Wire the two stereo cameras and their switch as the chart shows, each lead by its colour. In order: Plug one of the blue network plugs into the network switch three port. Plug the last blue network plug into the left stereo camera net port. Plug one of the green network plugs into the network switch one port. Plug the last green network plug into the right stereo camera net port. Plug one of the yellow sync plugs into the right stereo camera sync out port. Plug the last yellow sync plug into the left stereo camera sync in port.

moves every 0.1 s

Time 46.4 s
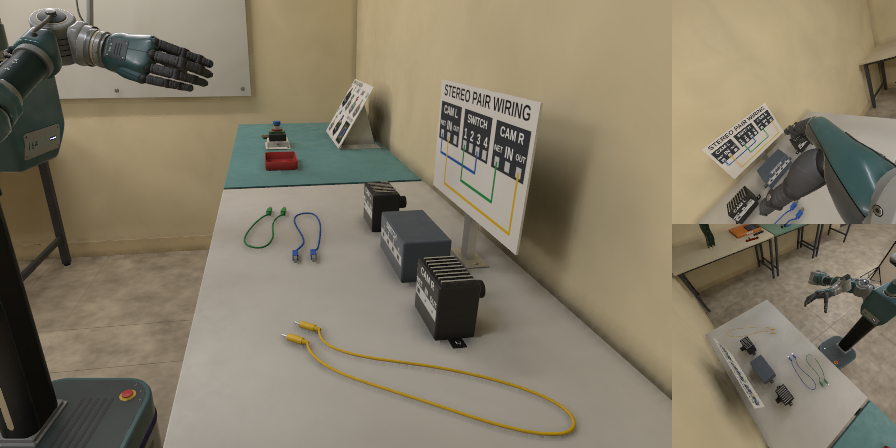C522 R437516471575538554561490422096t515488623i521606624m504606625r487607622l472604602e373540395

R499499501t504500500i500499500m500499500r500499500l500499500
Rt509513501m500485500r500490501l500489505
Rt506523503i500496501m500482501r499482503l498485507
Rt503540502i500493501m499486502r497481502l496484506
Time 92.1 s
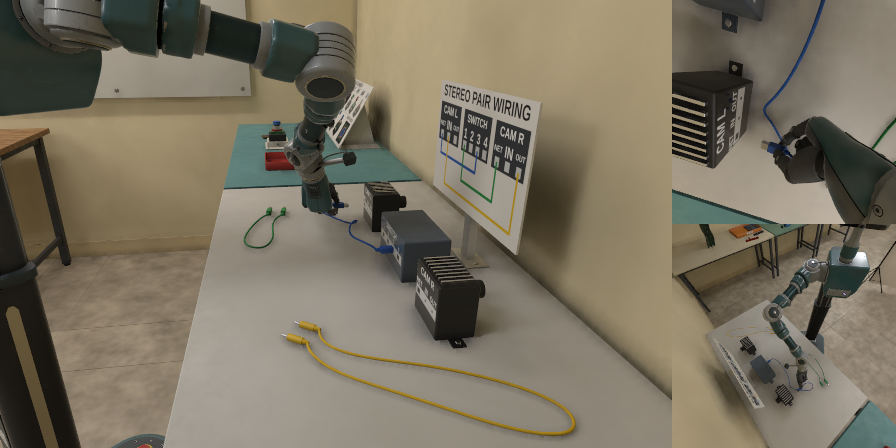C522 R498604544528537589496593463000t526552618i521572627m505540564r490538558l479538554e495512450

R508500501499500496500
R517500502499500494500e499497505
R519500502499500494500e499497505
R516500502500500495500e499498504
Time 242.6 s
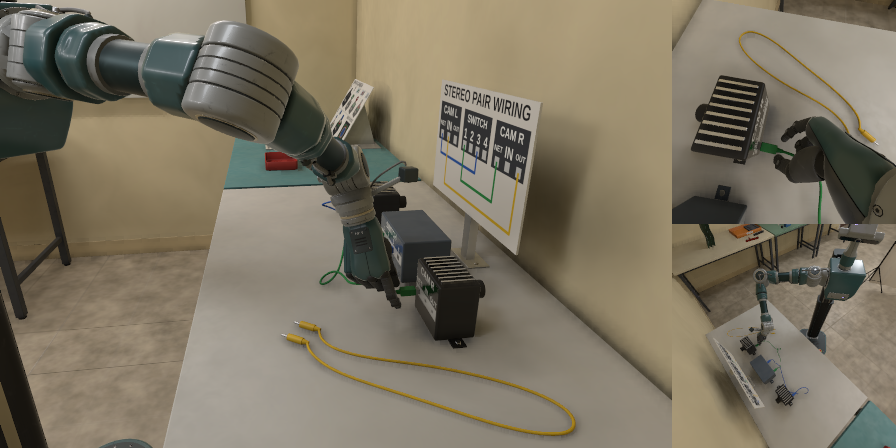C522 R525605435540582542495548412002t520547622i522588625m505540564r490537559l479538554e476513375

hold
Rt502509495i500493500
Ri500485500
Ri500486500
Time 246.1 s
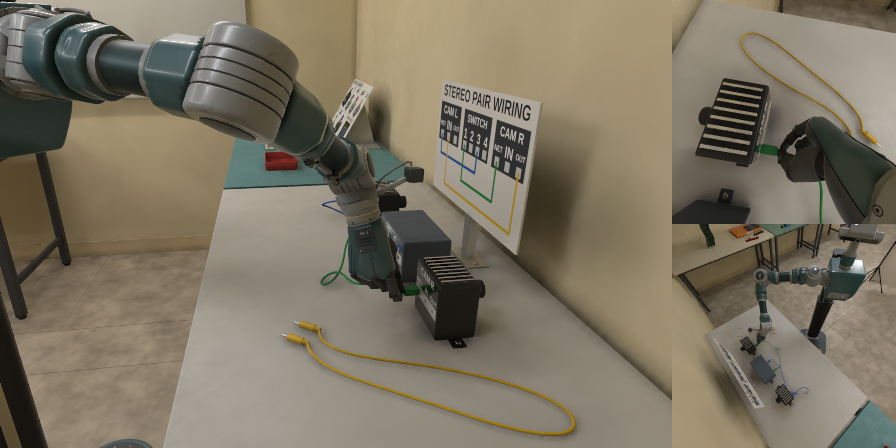C522 R527605435539582542494547412000t522556617i518571623m505540564r490537559l479538554e476514376

Rt512491504
Rt510494503
Rt508496502i501500501
Rt505497502
Rt503498502
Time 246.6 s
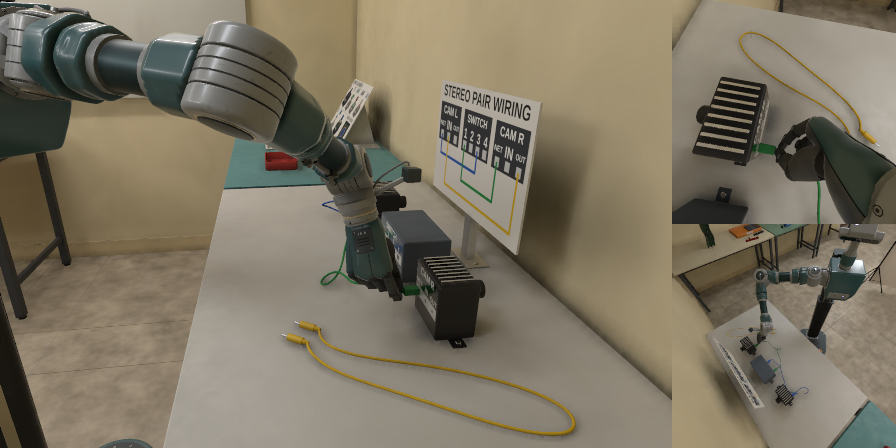C522 R526605435539582542494547412000t524556617i521572626m505540564r490537559l479538554e476513376

Rt504495503i500509500
Rt507492504i500514500
Rt508489504i500514499
Rt508487504i500509499
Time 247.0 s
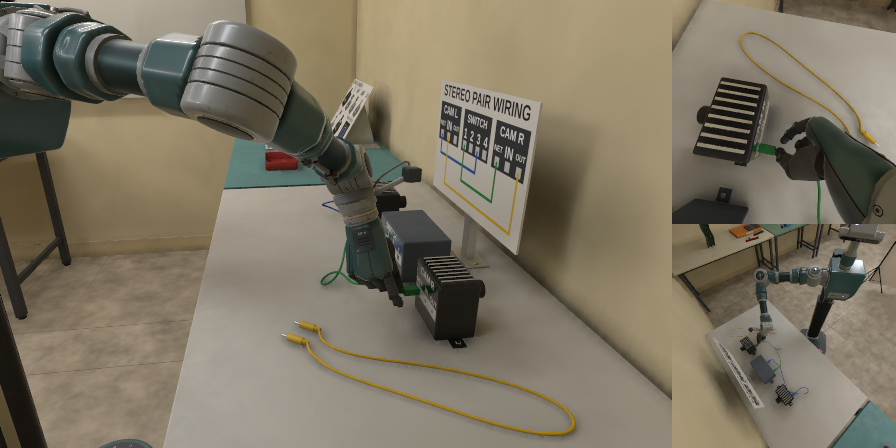C522 R526605435539582542494547412000t524556618i521586625m505540564r490537559l479538554e476513376

Rt508485504i500503500
Rt509485504
hold
Rt509488505i500499500
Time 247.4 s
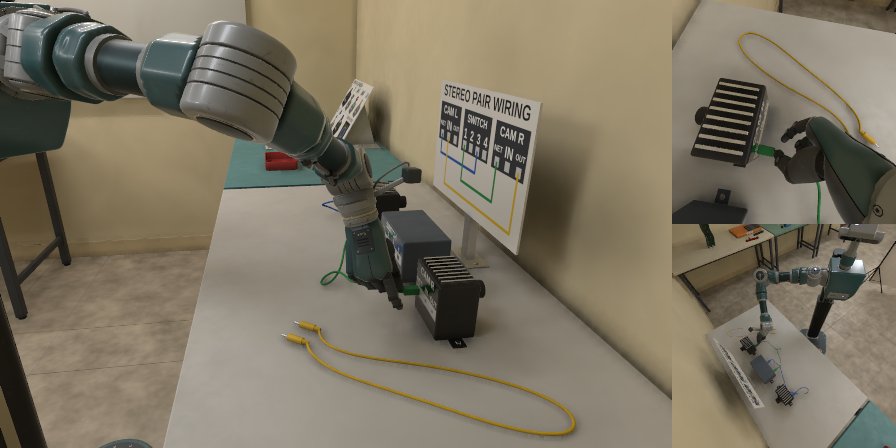C522 R526605434539582541494547412000t524552618i521587626m505540564r490537559l479538554e476513376

Rt510490505
Rt510492505
Rt510494504
Rt511495503
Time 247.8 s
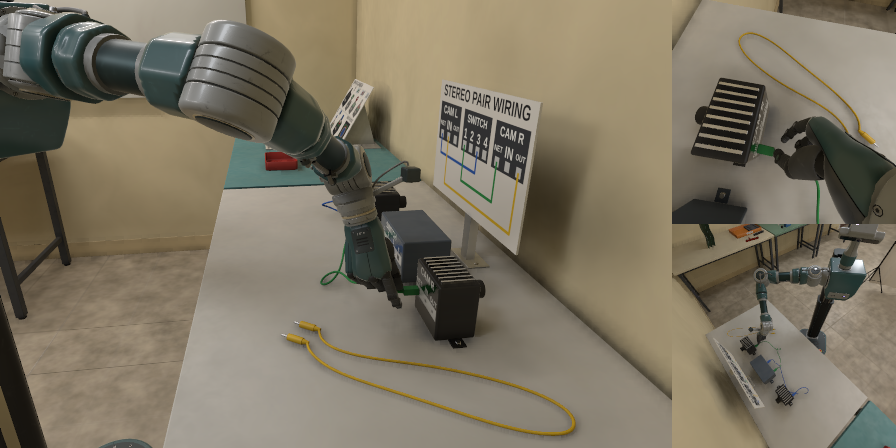C522 R525605434539582542494547412000t525554620i521587625m505540564r490537559l479538554e476513376

Rt511495502
R505499502t512494500
R502493501t512489500
R498486499t513483501
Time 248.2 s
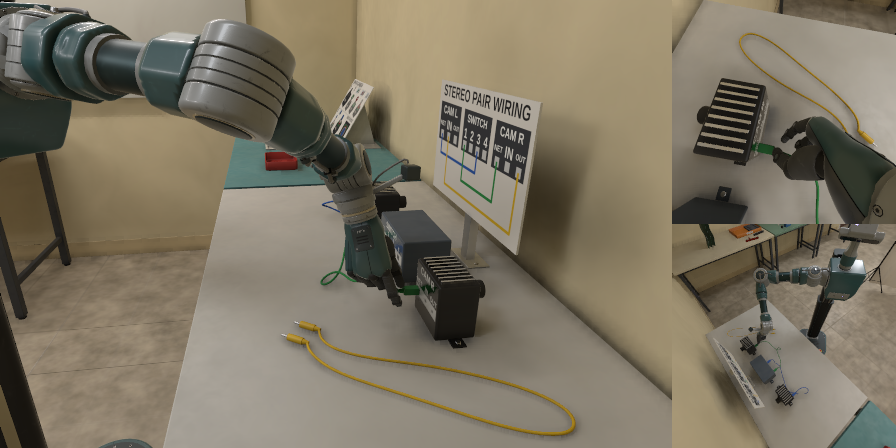C522 R526603435540582542495548412000t533549619i521587625m505540564r490537559l479538554e476513375

R492478497t507488500
R485475495t493504499
R485478495t489510499
R488484496t491510499
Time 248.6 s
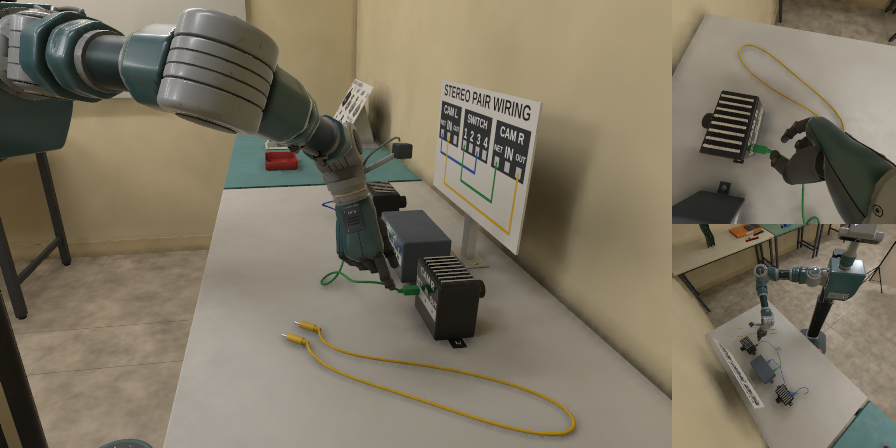C522 R521594433540582542495548412000t528549619i521587625m505540564r490537559l479538554e472511370

R494492498
hold
R499499501t499501500
hold
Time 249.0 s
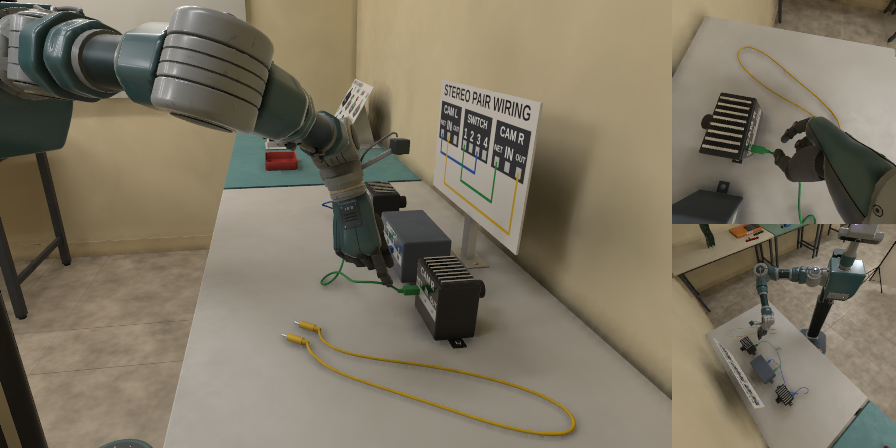C522 R521593432540582542495548412000t525553619i521587625m505540564r490537559l479538554e471510368

hold
B497496500
B492490500
B485483500
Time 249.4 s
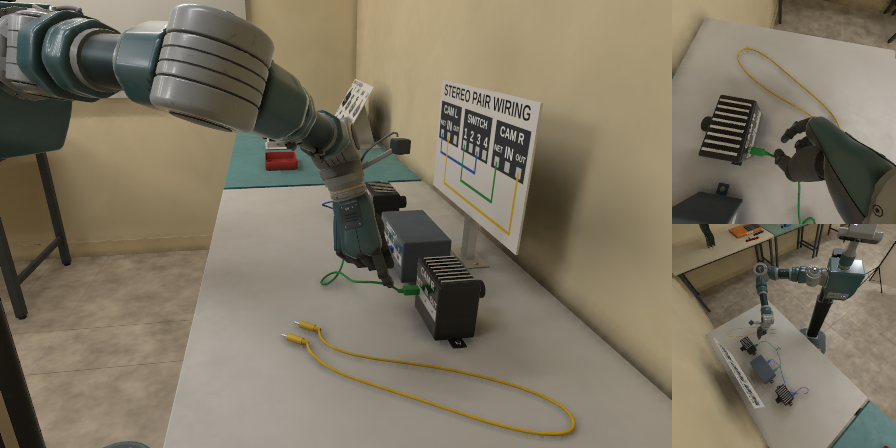C522 R521593430540582542495547412000t525553619i521587625m505540564r490537559l479538554e471510366

B479476500
B474470500
B470464500
B466460500
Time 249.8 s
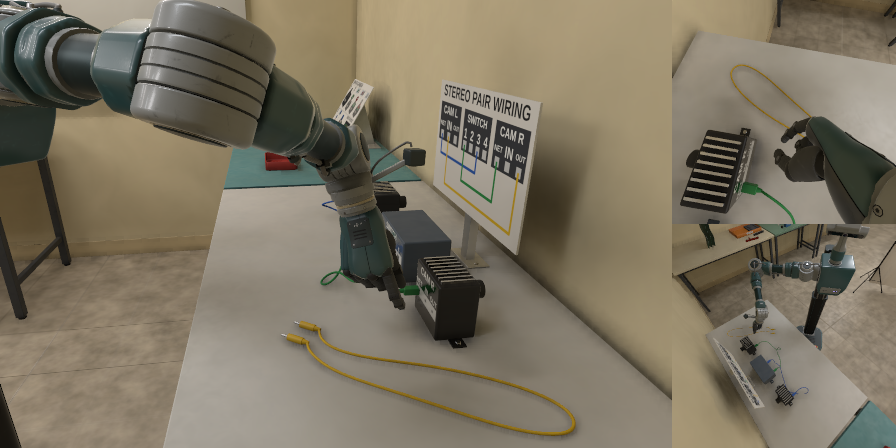C522 R523593415540582542495548412000t525553619i521587625m505540564r490537559l479538554e474510351

B463457500
B461455500
R498499500 B461453500
B460453500
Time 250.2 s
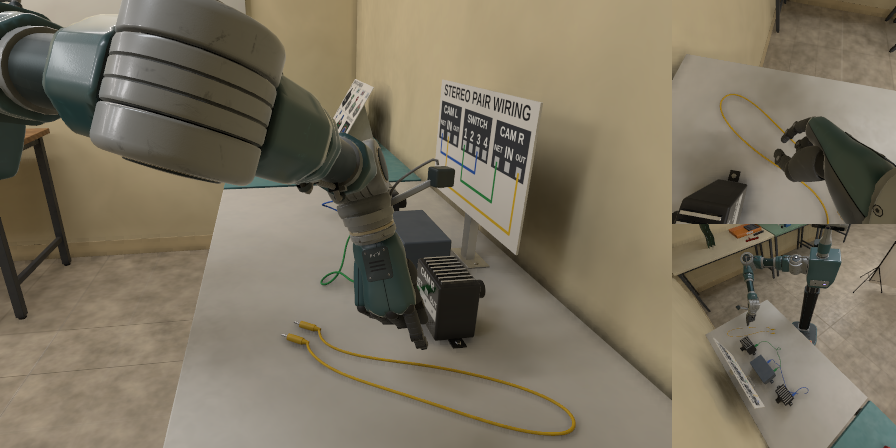C522 R528593390540582542495548412000t525553619i521587625m505540564r490537559l479538554e478510326

B461455500
B463457500
B466460500
B469464500
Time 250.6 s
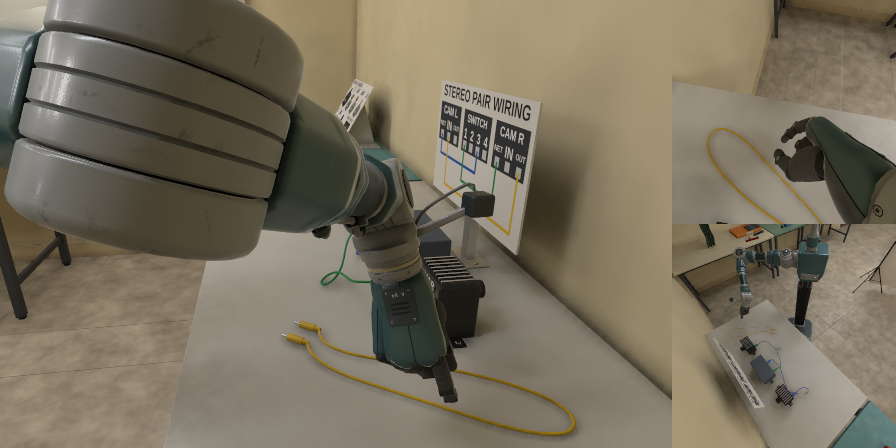C522 R532593364540582542495548412000t525553619i521587625m505540564r490537559l479538554e482510302

B473469500
B479475500
B484481500
B490488500
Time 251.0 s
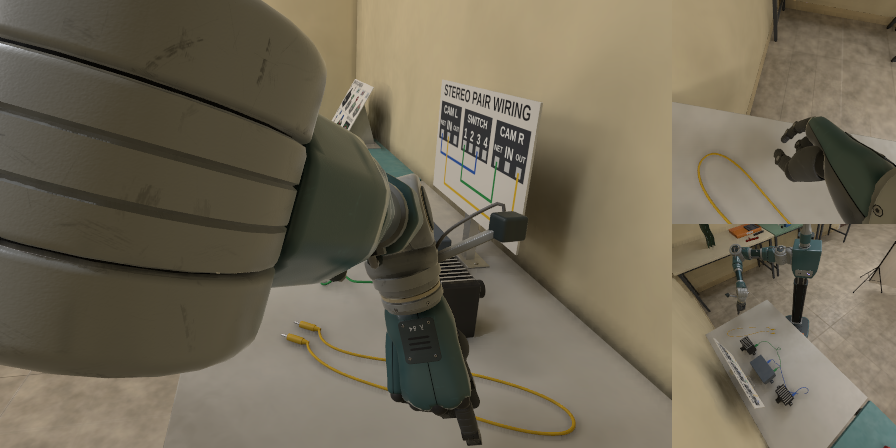C522 R534593351540582542495548412000t525553619i521587625m505540564r490537559l479538554e485510288

hold
hold
hold
Rt500499501i500501500 B500499500
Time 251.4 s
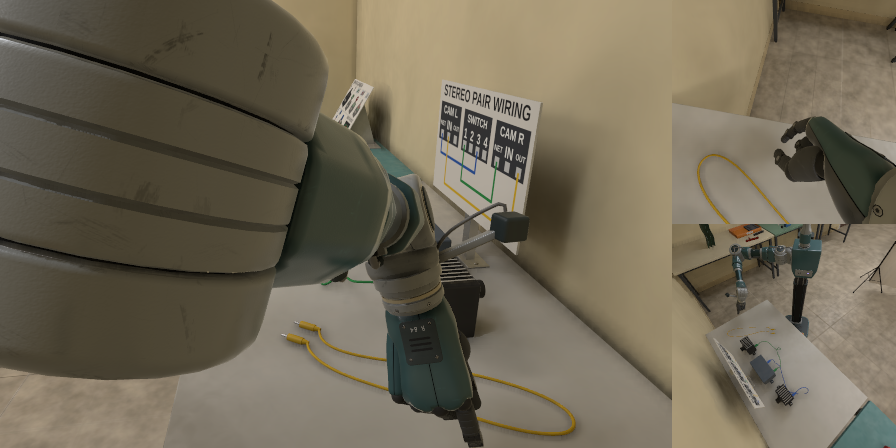C522 R534593351540582542495548412000t525553619i521587625m505540564r490537559l479538554e485510286

Rt498486506i499506501m501500502r500500501
Rt494463509i496513500m501501505l501500501
Rt492445505i495515499m501502507r500502505l501500502
Rt493450498i496512497m501501506r500501504l500501504
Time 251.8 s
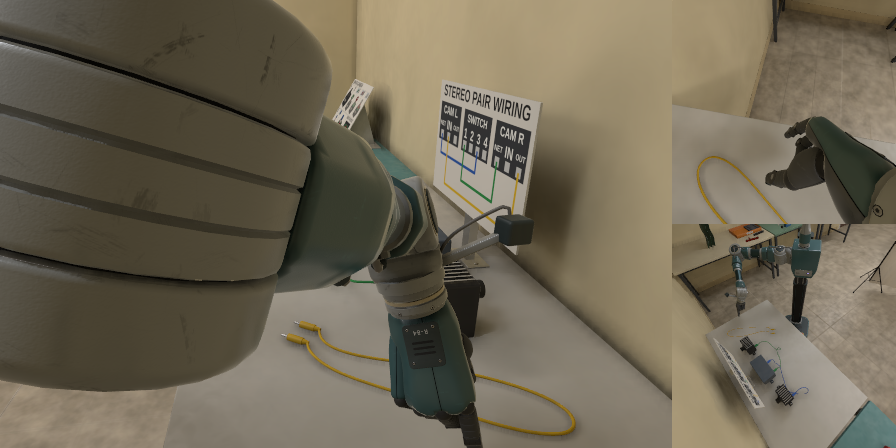C522 R535593350540582542495548412047t518509628i517602625m506542570r490538562l479538556e485510286

Ri498506498m500502505
Rm500502504r500500502l500501503
Rt499495499
Rr500501501
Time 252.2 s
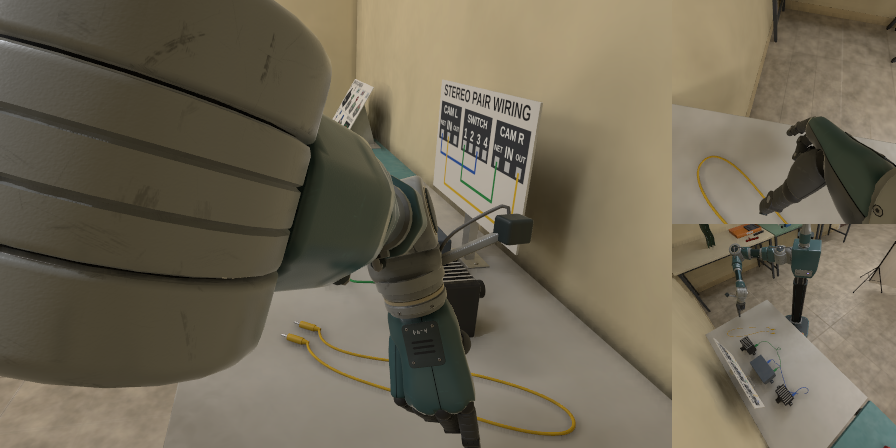C522 R535593350540582542495548412071t515488623i516606623m506543574r490539564l479539559e485510286

Rr500501501
hold
Rr500501501
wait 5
R495500504499496500500t500503501i499494502
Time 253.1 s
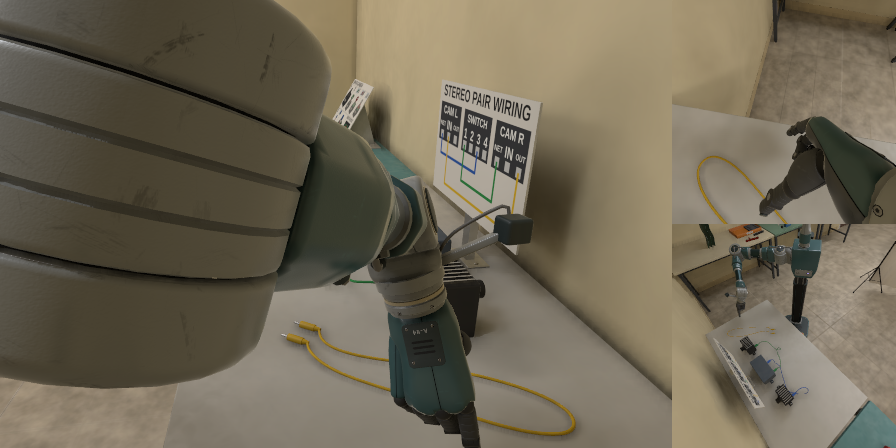C522 R535593350540582542495548412072t515488623i516606623m506544575r491540566l479539560e485510286

R492500510498492499500t500509502i499486502
R488501515497487499500t500513501i500483497
R487501517497484499500t500512500i500488495
R487501516497482499500t500509497i500491488
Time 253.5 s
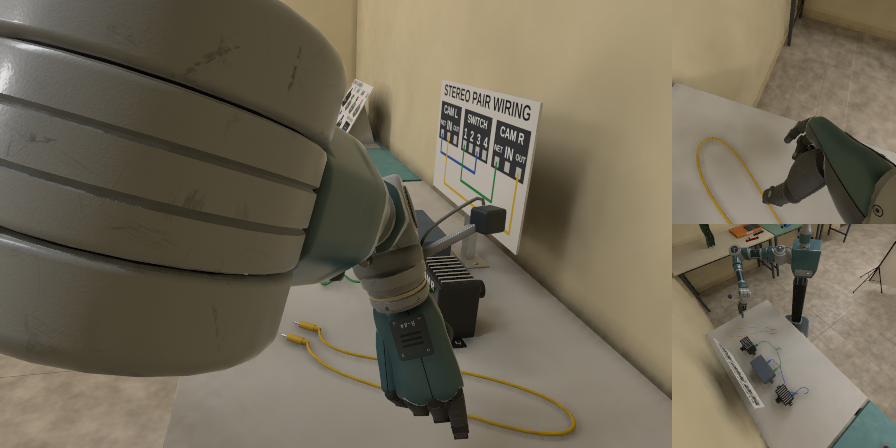C522 R531594356533583545510544411049t515501625i515587622m506544575r491540566l479539560e486511288

R487501515496481498500t500509492i501489486
R488501514496481498500t501512483i502489488
R489501514497481498500i502490494
R490500513497481498500t501510490i501491499
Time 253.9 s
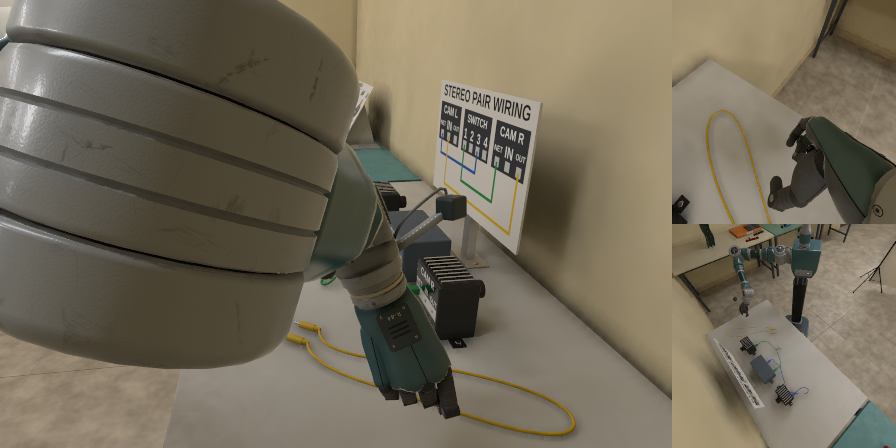C522 R526595362521585549536540415029t516515610i517574608m506544575r491540566l479539560e487511289

R490500513497481497500t501510496i500495500
R490500512497481497500t501511499i500496500
R490500512497481497500t500503499i501495498m500500499l500500499
R491499512497481497500t499496500i500498500m500500499l501500500
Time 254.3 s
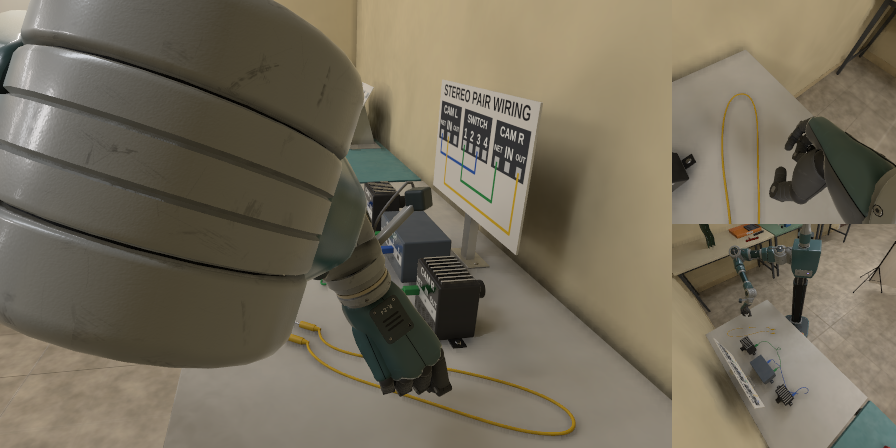C522 R522595367511586549559534427014t517526606i517567607m506544574r491540566l479539559e487512289

R491499512498482496500t500501500m499500500l500500501
R491500511498482496500m500500501l500500501
R491500511498481496500
R491499511499481496500t500504498i501495498m500500499l500500499
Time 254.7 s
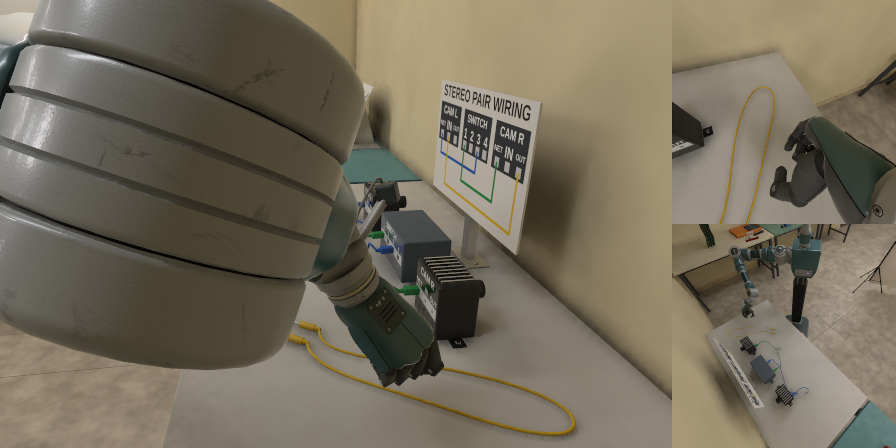C522 R518595372502588548579528445013t517526606i517567608m506544574r491540566l479539560e487512289

R491499511499481496500t500501500i500500501m500500499
R491499511499481496500i500501500m499500500
R492499511499482496500m500500501
R492499511499482496500i500501500l500500501
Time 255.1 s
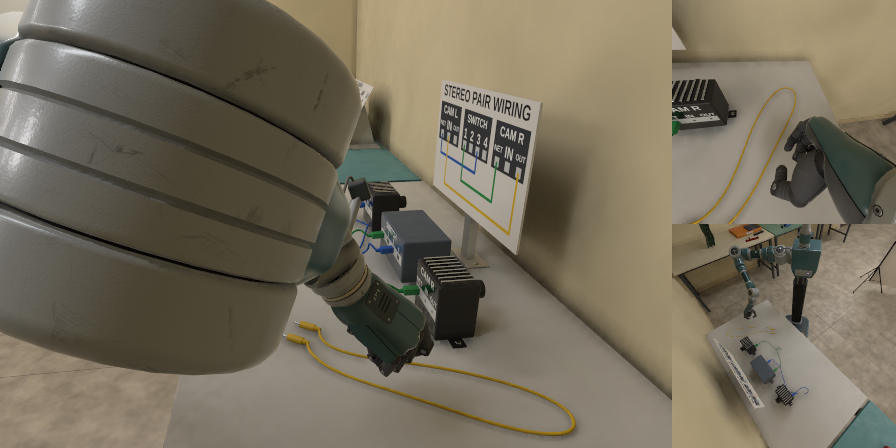C522 R515595377494588546592523468012t517527606i518566607m506543574r491540566l479539559e487512289

R491499511500481496500
R491499511500481496500
R491499510500481496500
R491499511501481496500
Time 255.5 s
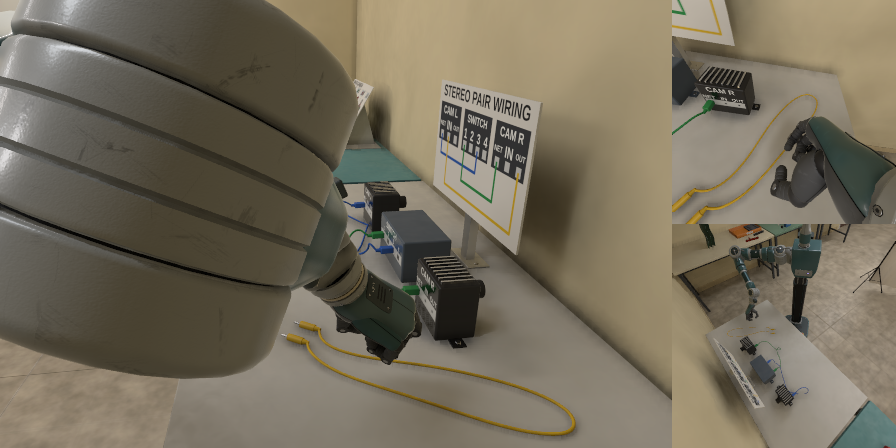C522 R511595382486589543598518495012t517527606i518567608m506543574r491540566l478539560e487512288

R491500511501481496500
R491500512501482496500
R491500512502482496500
R491500512502481496500
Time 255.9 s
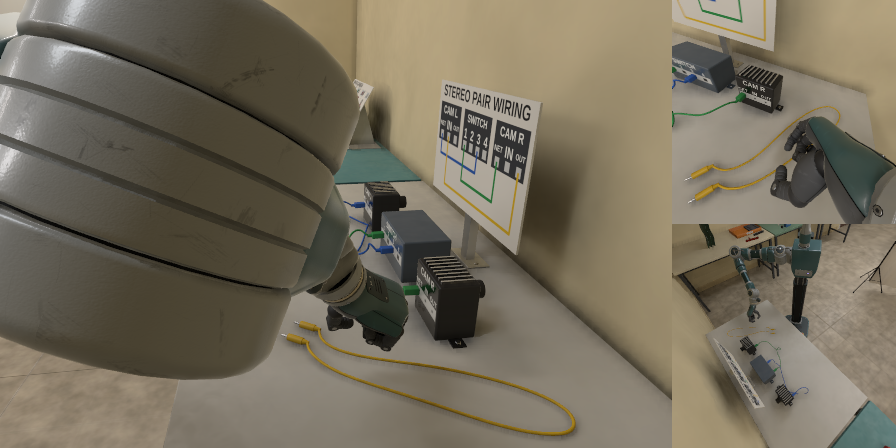C522 R508595386479589540597512522012t517527606i518567608m506543574r491540566l478539560e487512288

R490500511502481496500
R490501512502481496500
R490502513502482496500
R490502513503482497500
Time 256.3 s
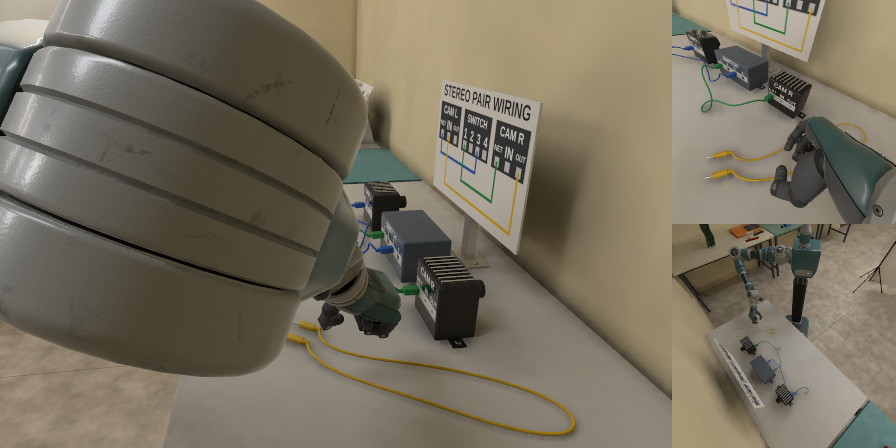C522 R504596391474590536587506548012t517527606i518567608m506543574r491540566l478539560e488513290

R489502514503481497500
R489502514503481497500
R489503515503481497500
R488505515503481497500e509502514
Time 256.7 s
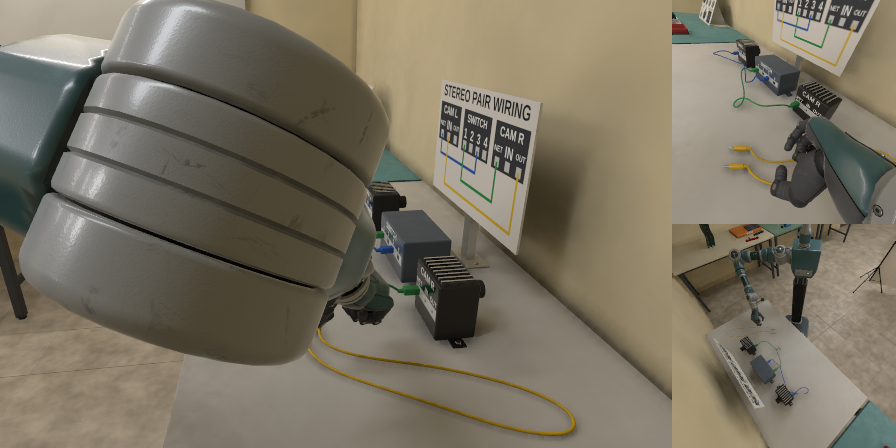C522 R500597397468589531571501571012t517527606i518567608m506543574r491540566l478539560e490515293

R487507516503482498500e511501518
R485509518504483498500
R484513518503485498500
R485515515502491498500
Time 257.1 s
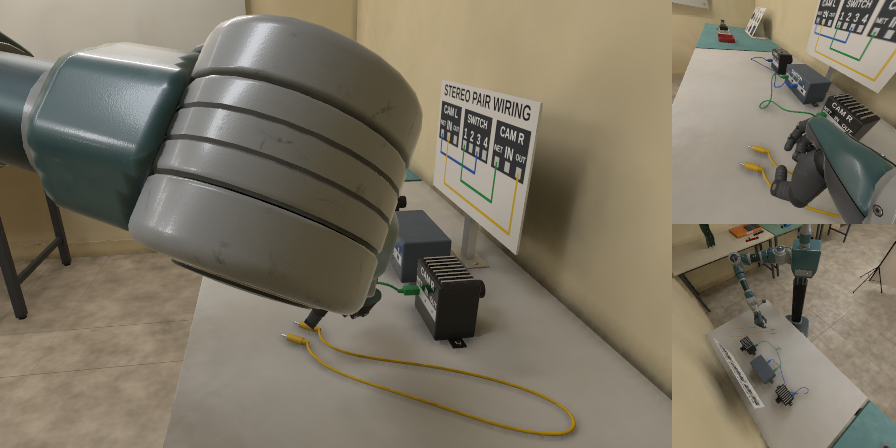C522 R494602404462589527551496586012t517527606i518567608m506543574r491540566l478539560e495516302

R486515511
R489510506500499500500
R494504502
hold
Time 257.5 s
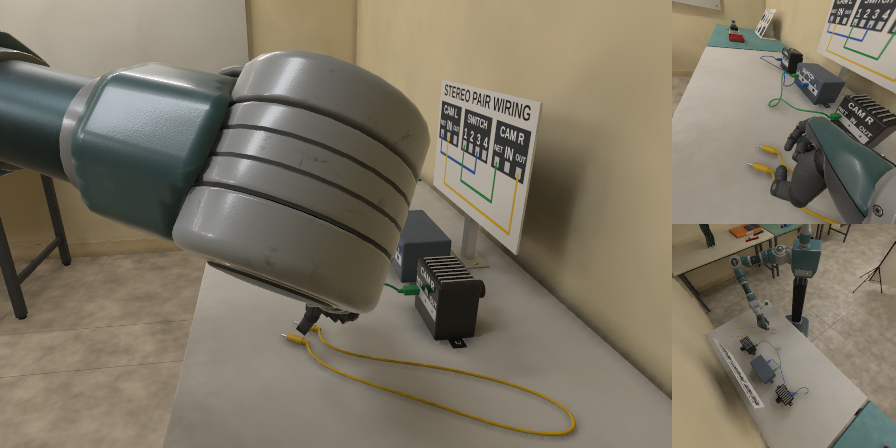C522 R491606407462589526548495587012t517527606i518567608m506543574r491540566l478539560e496519306

R497501500
hold
hold
R497499501
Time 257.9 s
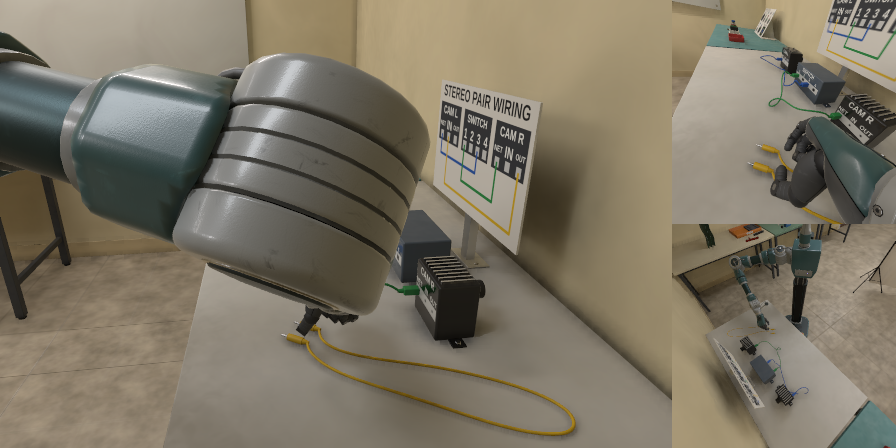C522 R491606407462589526548495587012t517527606i518567608m506543574r491540566l478539560e496519306

hold
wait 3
R497500500
R496500501
hold
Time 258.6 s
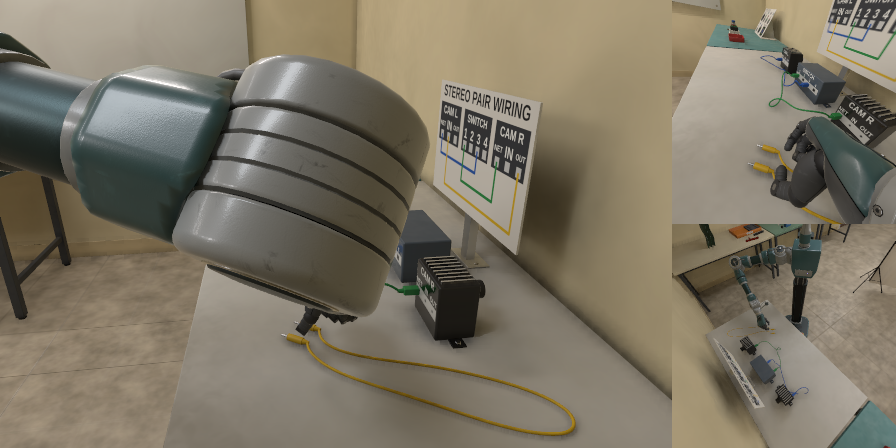C522 R491606407462589526548495587012t517527606i518567608m506543574r491540566l478539560e496519306

R496500500
hold
hold
R492508503
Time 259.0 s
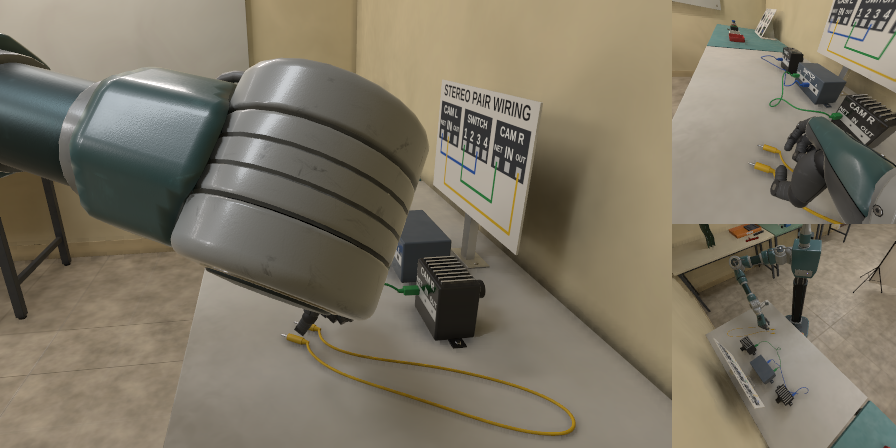C522 R491606407462589526548495587012t517527606i518567608m506543574r491540566l478539560e496519305

R487517505
R485522505
R486521505500499500500
R488518504
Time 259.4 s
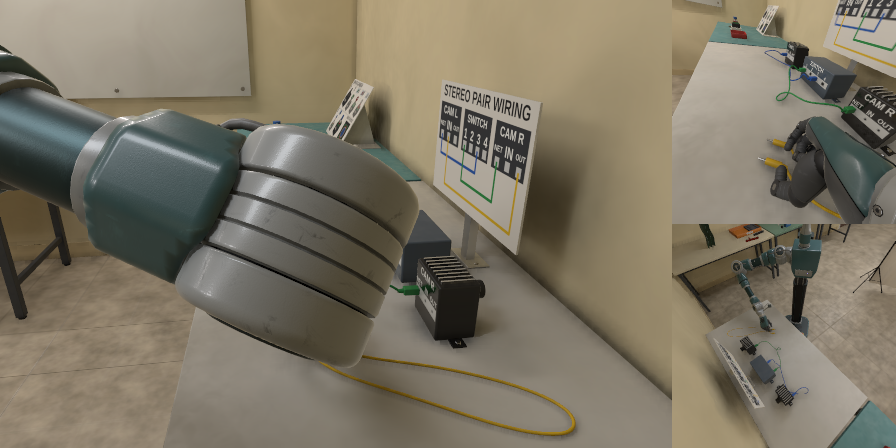C522 R486613409462589526548495588012t517527606i518567608m506543574r491540566l478539560e495527307

R492514504
R494512502
R495510502
R496507500
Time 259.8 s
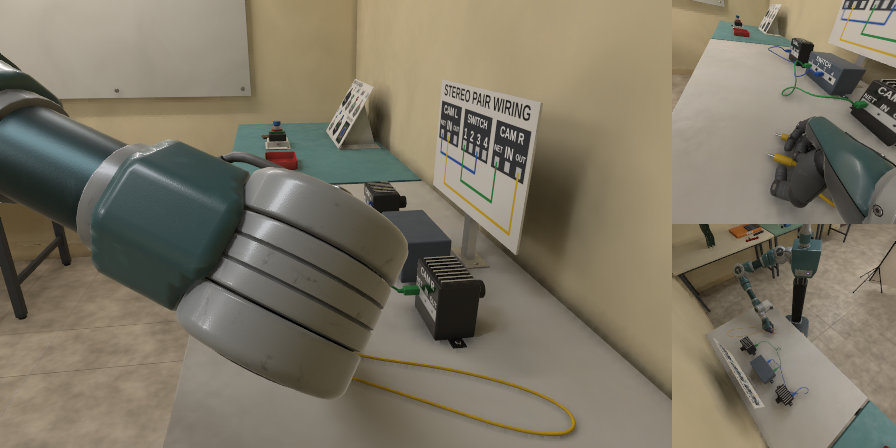C522 R484619411462589526547494588012t517527606i518566607m506543574r491540566l478539560e494533309

R497507500
hold
hold
Rt499499502
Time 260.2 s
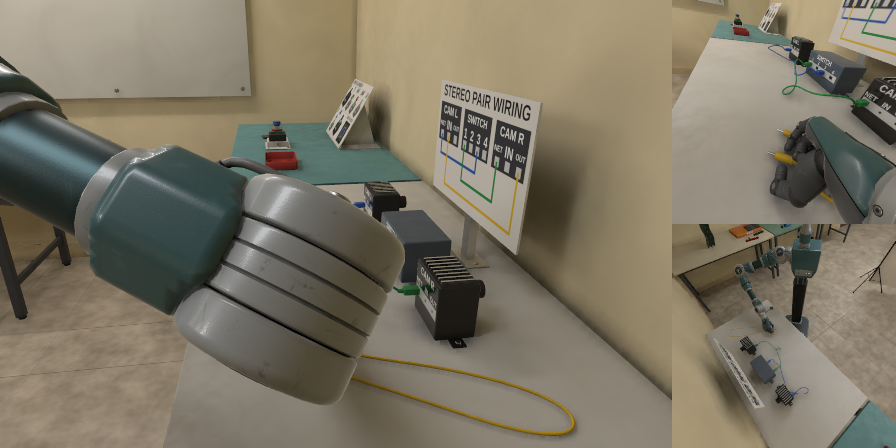C522 R483620411462589526547495588011t518528605i518566608m506543574r491540566l478539560e494533309

Rt499498503
hold
hold
Rt498498503
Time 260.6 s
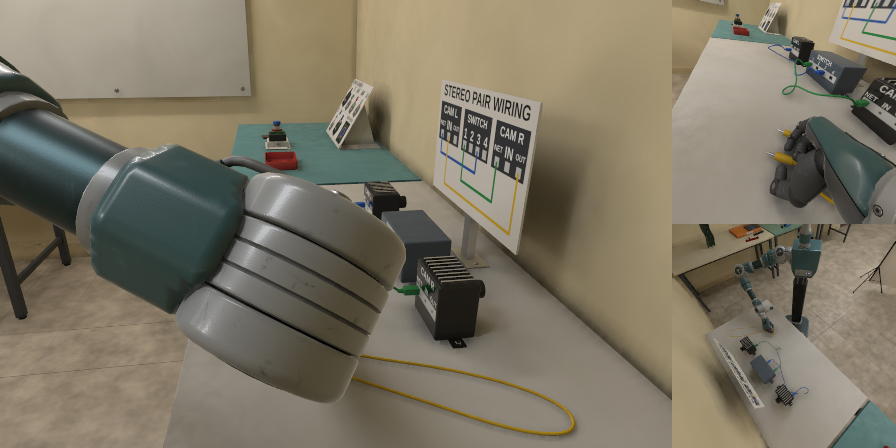C522 R483620411462589526547495588012t518528605i518566608m506543574r491540566l478539560e494533309

hold
hold
Rt498498503
Rt499501502i500497500
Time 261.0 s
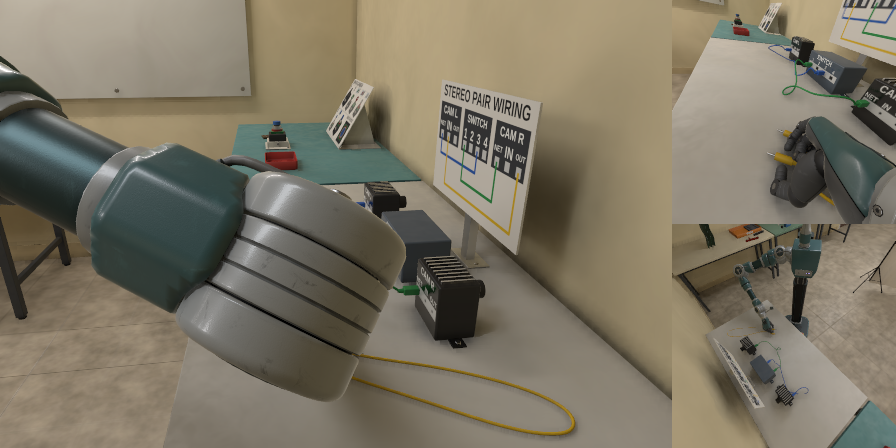C522 R483620411462589526547495588012t518528606i518566608m506543574r491540566l478539560e494533309

Rt500504501i500495500
Ri500495500
Ri501495500
Rt499502501i501495500
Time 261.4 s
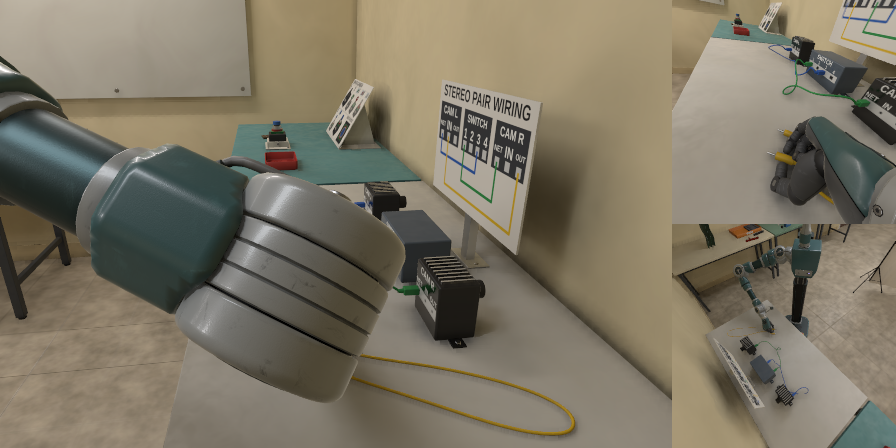C522 R483620411462589526547495588005t519532605i518561608m506543574r491540566l478539560e494533309

Ri501495500
Rt498502501i500495500
Rt499503501i500497500
Rt499502500i500496498l500500499
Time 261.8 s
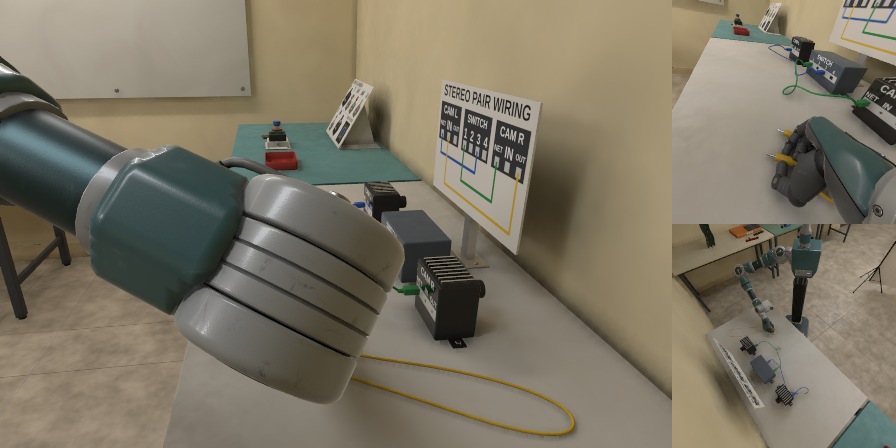C522 R483620411462589526547495588001t519534605i518557609m506543574r491540566l478539560e494533309

Rt500512495i502487492m500500497r499500498l501500498
Rt501519489i504480486r500500497l501500497
Rt502522487i504479484m500500497r500500497
Rm500500497r500500497l501500497
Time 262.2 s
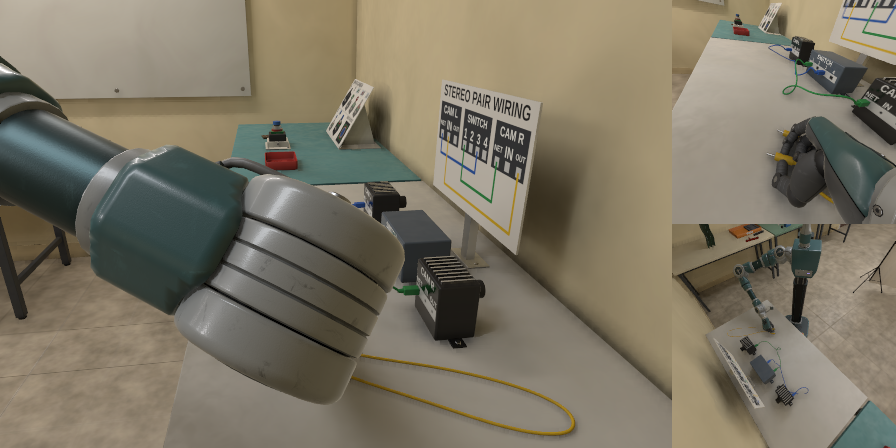C522 R483620411462589526547495588000t519535605i520556608m506543571r490540563l479539557e494533309

Rt502522487i504478484m500500497r500500497
Rm500500497r500500497l501501498
Rm500500497r500500497l500500498
Rt501523486m500500497l500500498
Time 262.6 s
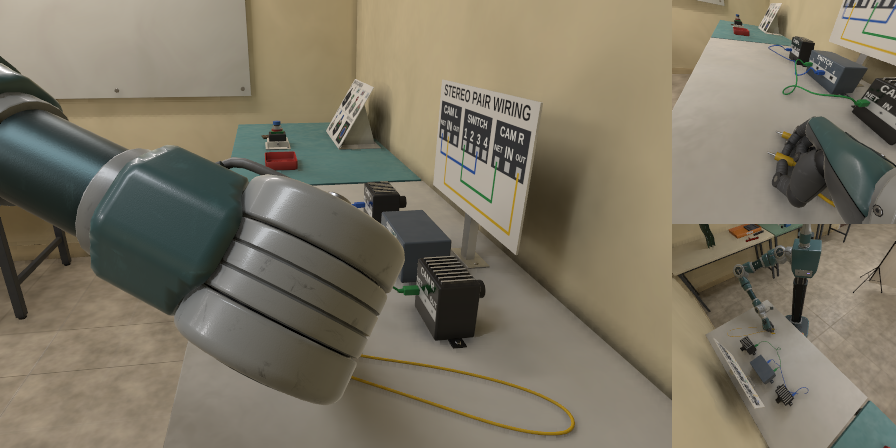C522 R483620411462589526547495588000t519535605i519555608m506544567r490540560l479540554e494533309

Rm500500497r500501497l500500498
hold
Rm500501498l500501499
hold
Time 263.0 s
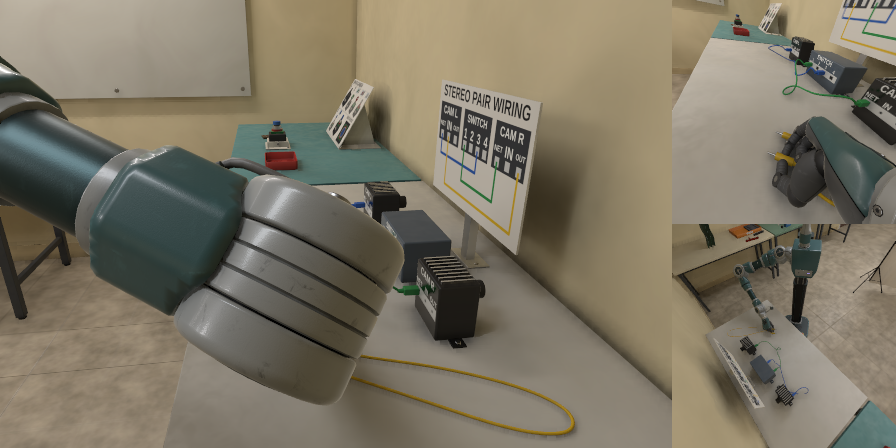C522 R483620411462589526547495588000t519535606i519555608m506544564r491541557l479540552e494533309

Rm500501498r499501499l500501499
R500498499
R502489499
R504484500499504500500t502523485r500502499l500501499
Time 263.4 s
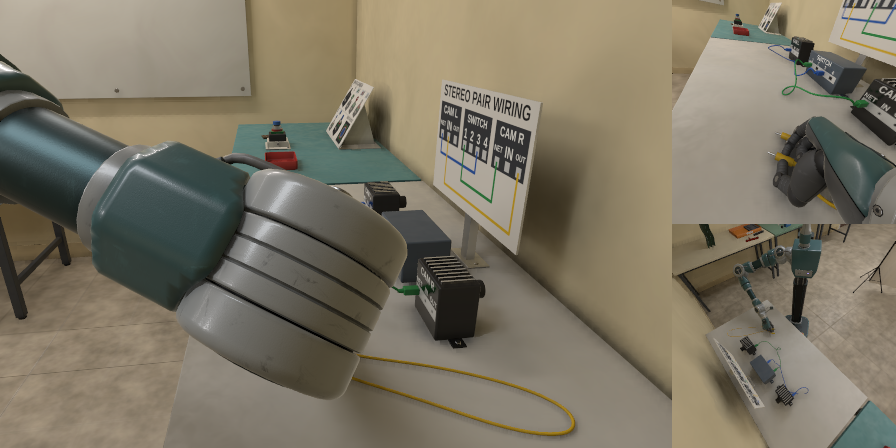C522 R483619411462589526547495588000t518536606i519555608m506545562r490542556l478541551e495532309

R505486500498510500500t502519489i505481487
R505491499497515501500t501514492i503485490m500501499r500501499l500501499
R507493499497518502500t501511494i503488493r500501499
R507495500496519502500
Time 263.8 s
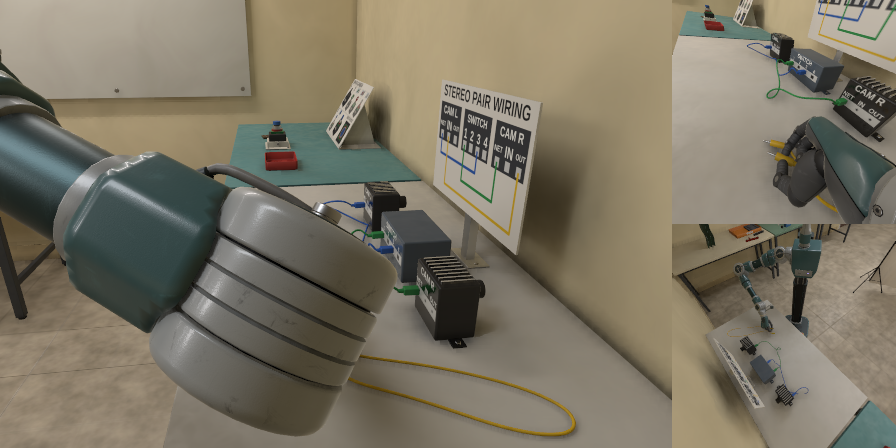C522 R487614411466589529564499577000t518535606i518555609m506546562r490543555l478542550e492534304

R506496500495519502500m500500501e499504501
R506497501494519502500
R506497501494519502500
R505497501494519502500t501512493i503487492r500500501
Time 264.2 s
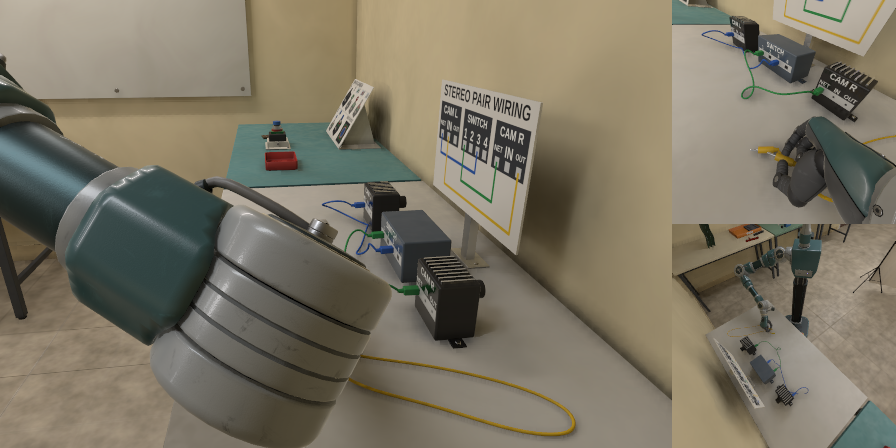C522 R490613411471591531582507556000t518535606i518555609m506546562r490544555l478542550e492536306

R505497500494519502500t501511494i503488493
R504498501493518502500t501512493i503487492
R505498501493518502500t500511494i502488493
R505498501493518501500t501512493i503487492
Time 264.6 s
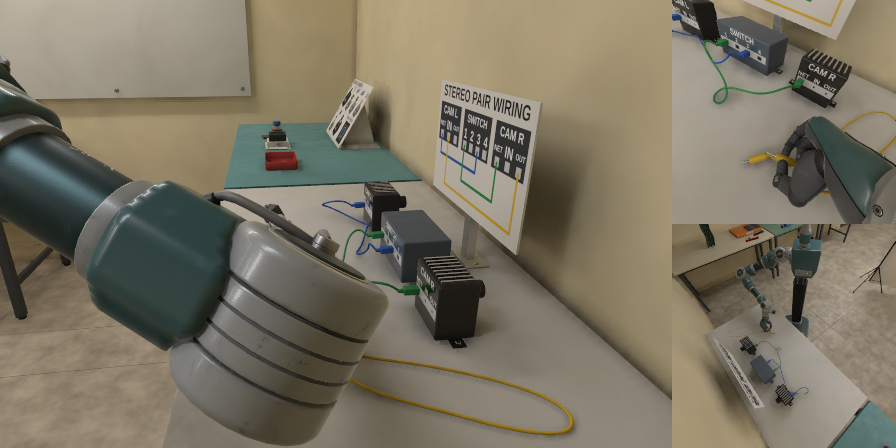C522 R493612411477593529594514531001t518535606i519555609m506546562r490544556l478542550e492540310

R504498500494519501500t501511494i502488493
R504498501494519501500t501514492i501486491
R504499501494518500500t501513493i503487492
R504499501494518499500t501515491i503485490
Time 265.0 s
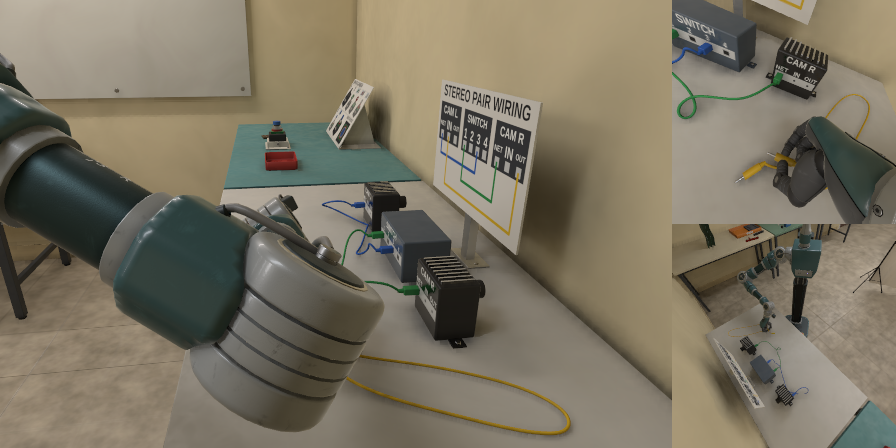C522 R496611411483595526599516503000t518535606i519555609m506546562r490544556l478542550e492545317

R504499501494518499500t501514492i503486491
R504498501495518499500t501515491
R504498501496518498500t501514492r499500499
R504499500496519498500t501511494i502488493
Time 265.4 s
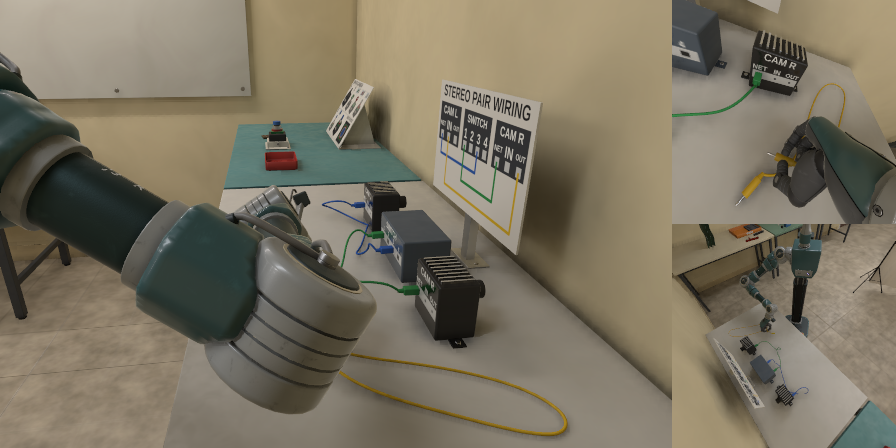C522 R499611411492597523596514476000t518535606i519555609m506546562r490544556l478542550e492550326

R504499500496519498500e499506521
R504499501497518497500e502501521
R504499501498518496500t501512494e503498521
R503499500498519496500e503497521
